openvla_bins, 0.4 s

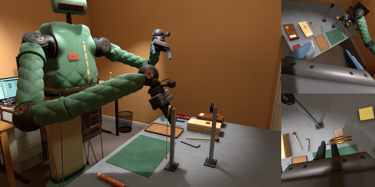R 130 108 775, 48 88 -1, -50 26 -83, 17. L 140 -251 1251, 6 82 -57, -91 -19 -36, 110. Camera 467, 0 -98 -22

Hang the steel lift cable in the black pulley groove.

129 129 127 128 128 128 33 128 128 128 128 128 128 255
